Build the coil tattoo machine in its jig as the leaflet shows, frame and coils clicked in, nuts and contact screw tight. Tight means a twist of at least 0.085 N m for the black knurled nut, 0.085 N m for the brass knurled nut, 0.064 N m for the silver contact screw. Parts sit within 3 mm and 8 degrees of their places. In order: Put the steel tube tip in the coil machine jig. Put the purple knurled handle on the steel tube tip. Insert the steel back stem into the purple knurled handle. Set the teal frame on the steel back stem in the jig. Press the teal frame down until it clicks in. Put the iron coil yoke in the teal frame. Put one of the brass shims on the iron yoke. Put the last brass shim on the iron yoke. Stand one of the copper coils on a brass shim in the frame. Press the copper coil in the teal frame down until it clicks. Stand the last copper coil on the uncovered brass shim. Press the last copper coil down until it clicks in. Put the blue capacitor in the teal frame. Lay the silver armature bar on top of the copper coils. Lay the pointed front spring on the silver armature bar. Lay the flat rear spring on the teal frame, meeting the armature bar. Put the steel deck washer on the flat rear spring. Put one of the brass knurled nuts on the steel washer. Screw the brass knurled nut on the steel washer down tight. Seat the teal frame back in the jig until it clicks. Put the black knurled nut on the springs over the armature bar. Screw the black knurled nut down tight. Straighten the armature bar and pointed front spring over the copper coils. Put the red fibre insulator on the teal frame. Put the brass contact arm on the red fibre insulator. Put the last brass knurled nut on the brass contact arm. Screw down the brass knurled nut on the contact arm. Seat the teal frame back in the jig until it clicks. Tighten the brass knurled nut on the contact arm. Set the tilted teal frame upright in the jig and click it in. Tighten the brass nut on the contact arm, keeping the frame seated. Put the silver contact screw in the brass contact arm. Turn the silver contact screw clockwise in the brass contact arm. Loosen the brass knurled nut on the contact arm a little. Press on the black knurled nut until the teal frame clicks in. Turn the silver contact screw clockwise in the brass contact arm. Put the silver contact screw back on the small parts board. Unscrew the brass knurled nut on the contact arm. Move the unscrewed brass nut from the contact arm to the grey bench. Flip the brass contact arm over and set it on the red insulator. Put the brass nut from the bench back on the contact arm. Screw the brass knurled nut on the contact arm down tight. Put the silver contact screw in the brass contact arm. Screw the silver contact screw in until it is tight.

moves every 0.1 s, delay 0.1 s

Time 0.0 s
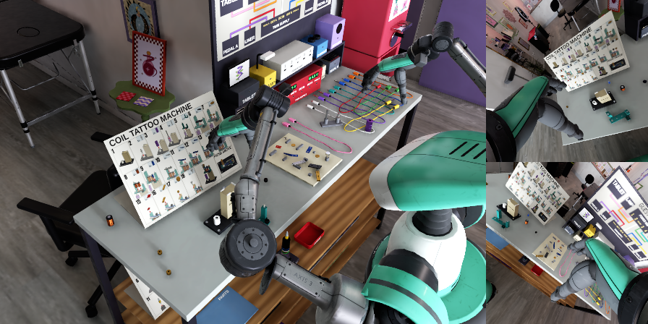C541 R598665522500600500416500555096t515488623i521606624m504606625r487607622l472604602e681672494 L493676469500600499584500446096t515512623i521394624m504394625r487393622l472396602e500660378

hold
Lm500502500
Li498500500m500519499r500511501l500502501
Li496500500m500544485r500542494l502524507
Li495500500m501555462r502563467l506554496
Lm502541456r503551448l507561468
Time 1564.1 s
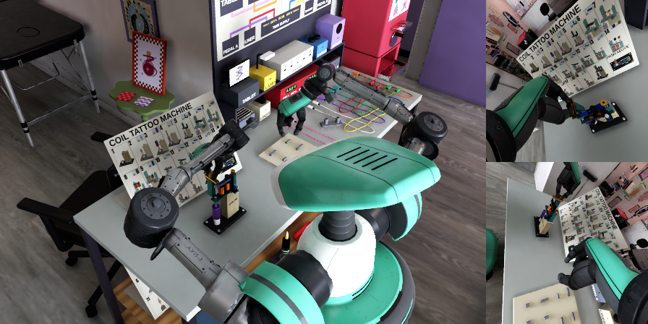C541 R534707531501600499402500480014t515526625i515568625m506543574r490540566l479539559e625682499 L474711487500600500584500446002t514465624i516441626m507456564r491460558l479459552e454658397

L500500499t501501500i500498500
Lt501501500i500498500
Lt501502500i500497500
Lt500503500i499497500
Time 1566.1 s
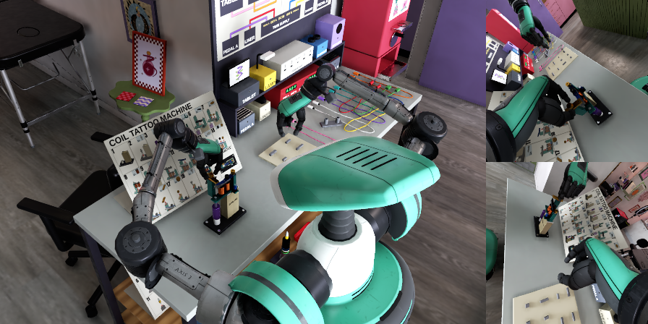C541 R534707532501600499402500480014t515526625i515568625m506543574r490540566l479539559e625682499 L474711487500600500421500439008t515470624i515437626m506457574r490460566l478461559e445681394

Lt500495500i501506500
Li501506500
Lt500495500i501506500
Lt500498499i500504499
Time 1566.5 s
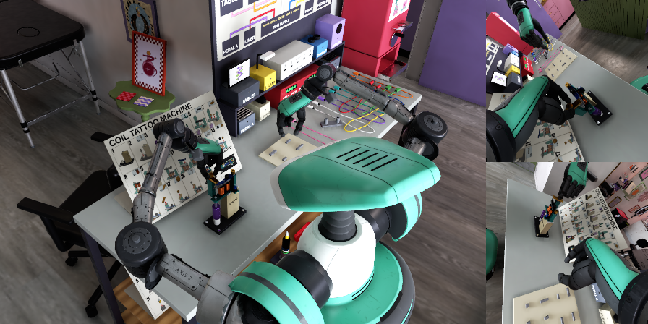C541 R534707531501600499402500480014t515526625i515568625m506543574r490540566l479539559e625682499 L474711487500600500420500440003t515467625i516440626m506457574r490460566l478461559e445681394

Lt501494498i501507497m500500498r500499499l501499499
Lt501491497i502510496m500500497r500500497l501499497
L499500500500485500500m500500497e494493488
L499500500499463500500t500491497i501509497m500500497r500500497l501500497
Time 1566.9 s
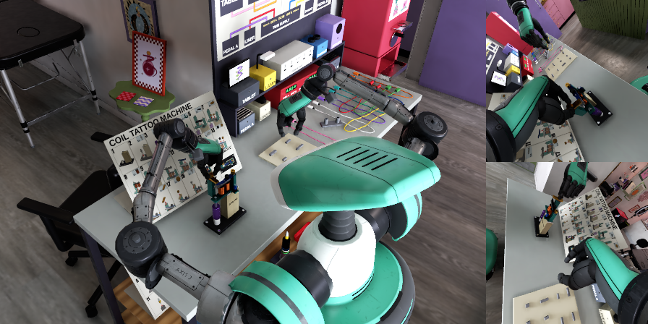C541 R534707531501600499402500480014t515526625i515568625m506543574r490540566l479539559e625682499 L474711487500600500420500440002t515466624i516442626m506457573r490460564l479461558e445681394

L500499499500448500500m500500497r500500497l500500498
L500499499500445500500m500500497l500500498
L500499500500446500500t501491498m500500497r500500497l500500498e502466486
L500499500500447500500
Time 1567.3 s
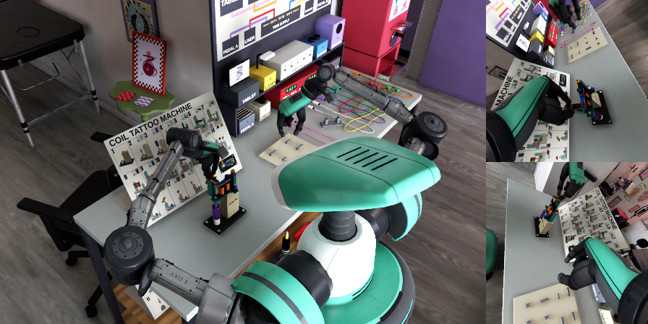C541 R534707531501600499402500480014t515526625i515568625m506543574r490540566l479539559e625682499 L474711487500600499469499405001t514465624i516442626m506456569r490460561l479460555e442674385

L500499500500446501500t502492498m500500497r500499497l500499498
L500501500500443501500
L500500500500441501500m500500497l500499498e526474529
L500500500500441500500m500500497r500499499
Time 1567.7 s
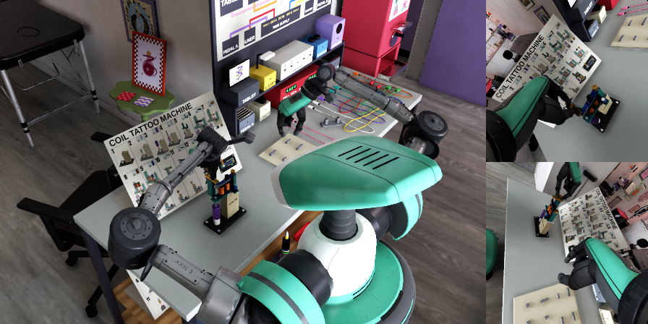C541 R534707531501600499402500480014t515526625i515568625m506543574r490540566l479539559e625682499 L474711487501600499542499409001t515465624i516441626m506456566r490459558l479460553e446661388

L500500499500447500500t501495498i501506498m500500499
L501500499500468501500t500499500i500501500m500500501r500500501l500500501
L501500499499488501500t500501500i500499500m500500502r500501501
Lt500501500i500499500
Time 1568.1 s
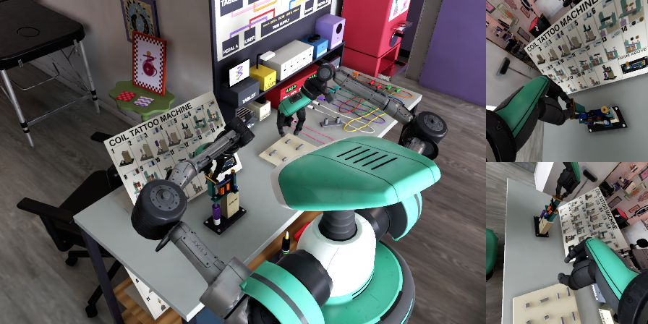C541 R534707532501600499402500480014t515526625i515568625m506543574r490540566l479539559e625682499 L474711487500600500590500456002t515466624i516441626m506456564r490459557l478459552e457656400

Lt500502500i500498500
L500500499t500503500i500498500
Li499498499
Li499498499
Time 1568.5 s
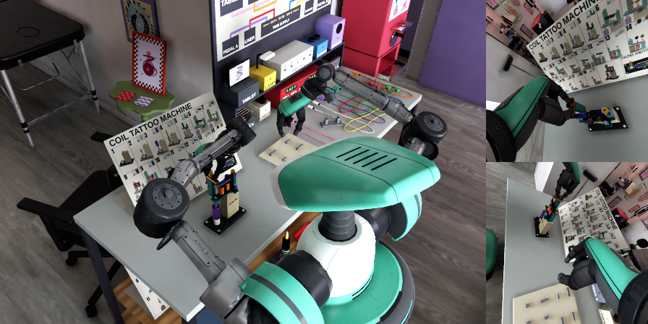C541 R534707531501600499402500480014t515526625i515568625m506543574r490540566l479539559e625682499 L474711487500600499591500458006t515468624i516438626m506456566r490460558l478459553e457656400

hold
Lm500500502r500500503l500500502
L500499500500507500500m500499504r500500504l500500503e498497495
L500499500500527500500m500500504r500501504l500500503
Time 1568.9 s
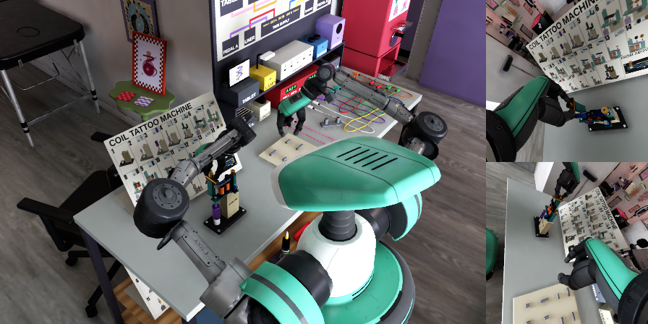C541 R534707531501600499402500480014t515526625i515568625m506543574r490540566l479539559e625682499 L474711487500600499590500457008t515469624i515436625m506456566r491460559l478459553e457656400

L499499500500547500500m500499504r500500502l500500503
L499499499501557499500m500500502r500500502e469516463
L499499499501558499500m500500502r500500504l501501503
L499499499501557499500m500500502l501502503
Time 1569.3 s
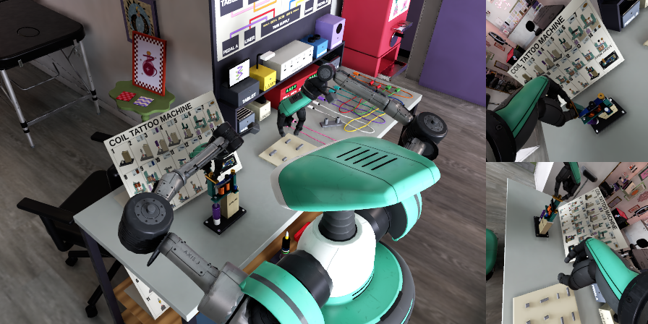C541 R534707531500600499402500480014t515526625i515568625m506543574r490540566l479539559e625683499 L474711487500600498556499417009t515469624i515436625m507456571r491460563l478459557e449659390

L499500500501555500500
L499500501501554500500m500500502
L499499501501554499500
L500499500500556499500e503537520
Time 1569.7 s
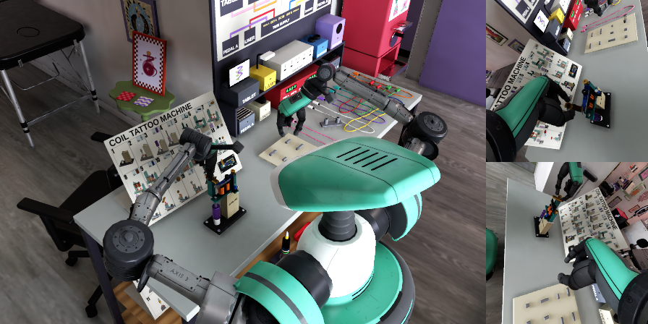C541 R534707531501600499402500480014t515526625i515568625m506543574r490540566l479539559e625682499 L474711487499600499483499401009t515469624i515436625m507456573r491460566l479461560e442670384

L500500499500556499500m500500501
L501501500500541499500
L501500500500520499500
L501499499500505499500
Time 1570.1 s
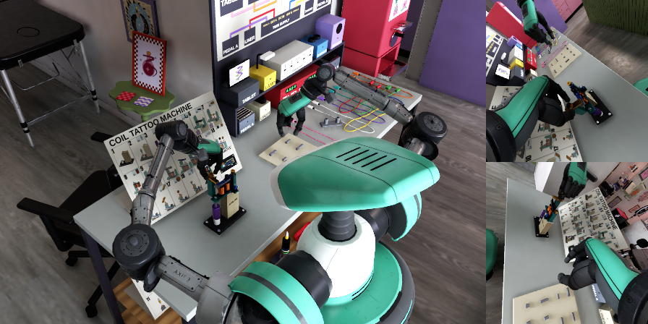C541 R534707531501600499402500480014t515526625i515568625m506543574r490540566l479539559e625682499 L473711487500600500423500436009t515469624i515436625m507456574r491460566l479461560e445681394

hold
hold
hold
L500500501t500498500i500502500
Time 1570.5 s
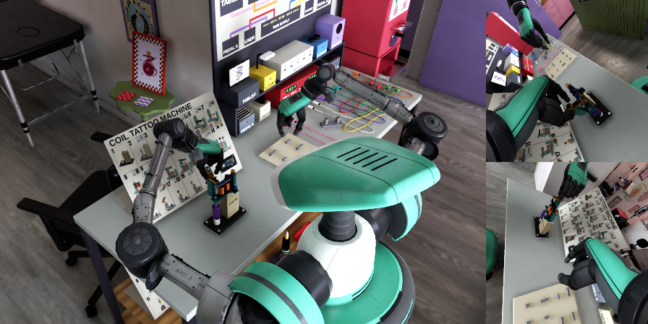C541 R534707531501600499402500480014t515526625i515568625m506543574r490540566l479539559e625682499 L474711487501600500420500440009t515469624i515436625m507456574r491460566l479461560e445682395

Lt500495500i500504500
hold
Lt500498500i500504500
Lt500501500i500504501
